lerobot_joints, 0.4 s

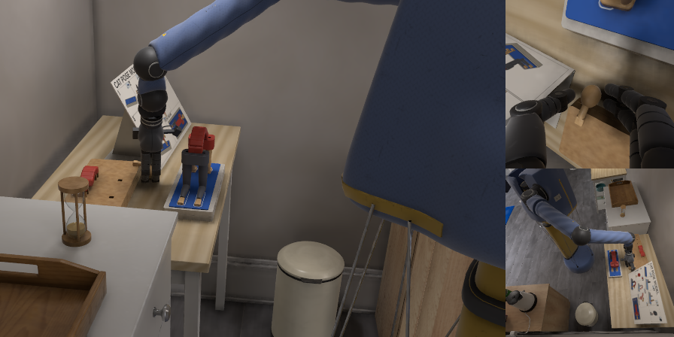R joints 89 17 -124 77 -60 -14 15, 918 -154 34, 27 -22 -94, -69 64 -35, 50, tips 0 -37 176, 15 35 178, -15 36 178. Torso joints 840. Base. Camera -240 1052 801, 50 -76 -41, -82 -57 6
{"j1.pos": 88.7, "j2.pos": 16.5, "j3.pos": -124.2, "j4.pos": 76.6, "j5.pos": -60.2, "j6.pos": -13.9, "j7.pos": 15.4, "grip.pos": 33, "thumb_x.pos": 0.0, "thumb_y.pos": -36.8, "thumb_z.pos": 176.5, "index_x.pos": 15.2, "index_y.pos": 35.0, "index_z.pos": 178.0, "middle_x.pos": -15.2, "middle_y.pos": 35.7, "middle_z.pos": 178.4, "t1.pos": 839.7, "forward.pos": 0.0, "left.pos": 0.0, "turn_left.pos": 0.0}

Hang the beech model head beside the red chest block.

{"j1.pos": 88.7, "j2.pos": 16.6, "j3.pos": -124.2, "j4.pos": 76.7, "j5.pos": -60.2, "j6.pos": -13.9, "j7.pos": 15.4, "grip.pos": 22, "thumb_x.pos": 0.0, "thumb_y.pos": -28.2, "thumb_z.pos": 176.4, "index_x.pos": 15.2, "index_y.pos": 26.5, "index_z.pos": 177.9, "middle_x.pos": -15.2, "middle_y.pos": 25.5, "middle_z.pos": 178.4, "t1.pos": 839.8, "forward.pos": 0.0, "left.pos": 0.0, "turn_left.pos": 0.0}
